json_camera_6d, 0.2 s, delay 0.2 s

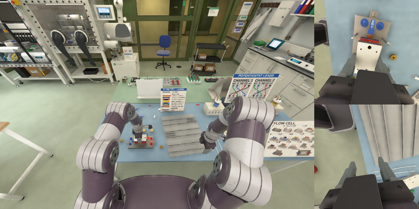R 311 287 706, 0 72 69, -1 -69 72, 64. L -136 271 850, 0 72 69, -1 -69 72, 56. Base. Camera 868, 0 -72 -69
{"right": {"position": [0.311, 0.287, 0.706], "rotation": [-1.000, 0.010, -0.008, -0.013, -0.695, 0.719], "gripper": 0.064}, "left": {"position": [-0.136, 0.271, 0.850], "rotation": [-1.000, 0.004, -0.008, -0.008, -0.693, 0.721], "gripper": 0.056}, "base": [0.000, 0.000, 0.000]}

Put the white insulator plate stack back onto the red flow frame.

{"right": {"position": [0.311, 0.287, 0.705], "rotation": [-1.000, 0.010, -0.008, -0.013, -0.695, 0.719], "gripper": 0.064}, "left": {"position": [-0.136, 0.276, 0.855], "rotation": [-1.000, 0.005, -0.007, -0.008, -0.694, 0.720], "gripper": 0.049}, "base": [0.000, 0.000, 0.000]}
